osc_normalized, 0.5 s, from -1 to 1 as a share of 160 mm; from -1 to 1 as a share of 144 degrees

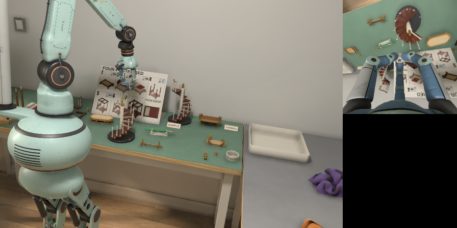R 286 -214 289, 9 -9 -99, 64 76 -1, 11, tips 0 -13 146, 11 6 146, -14 8 146. Base. Camera -1159 -765 795, 90 20 -39, 26 -96 8

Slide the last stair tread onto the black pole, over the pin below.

[-0.046, 0.213, -0.171, 0.023, 0.024, 0.044, 1.00, 0.000, 0.000, 0.000, 0.000, 0.000, 0.000, 0.000, 0.000, 0.000, 0.000, 0.000, 0.000]
